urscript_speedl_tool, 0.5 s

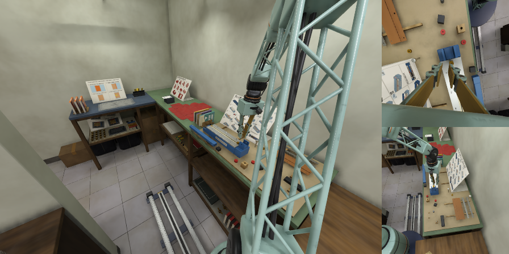R 348 496 707, 0 100 1, -98 0 -18, 22. Base. Camera 648, 0 53 85, 100 0 0

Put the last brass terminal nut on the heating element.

speedl(in_tool([0.026, -0.221, -0.013, 0.01, -0.01, 0.59]), a=5)
rq_move(218)
set_base([0.000, 0.000, 0.000])
